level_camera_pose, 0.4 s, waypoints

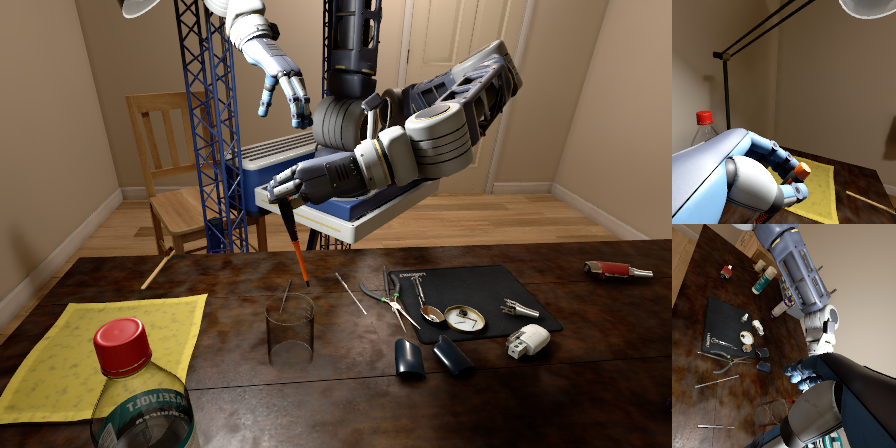R -81 132 647, 0 100 0, 78 0 -62, 81, tips 13 -10 103, 18 89 104, 3 90 105, -11 90 102. L -66 204 494, -66 57 49, 66 12 74, 12, tips 12 -26 105, 20 -50 106, 6 -52 105, -9 -35 47. Camera 452, 1 45 89, 100 -3 0
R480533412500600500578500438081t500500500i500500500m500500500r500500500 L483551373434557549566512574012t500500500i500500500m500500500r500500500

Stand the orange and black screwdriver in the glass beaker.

L479549368427544551562512578000t501488497i499506498m499505499
